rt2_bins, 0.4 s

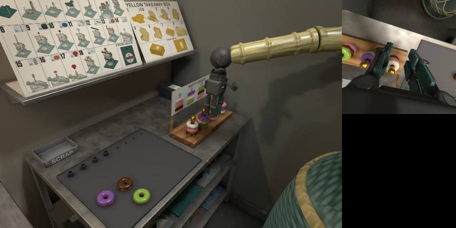R 664 -162 200, 0 1 -100, -37 93 1, 38. Base. Camera 30 417 647, 75 -44 -49, -48 -87 4

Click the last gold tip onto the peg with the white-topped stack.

1 128 128 128 128 128 128 169 128 128 128
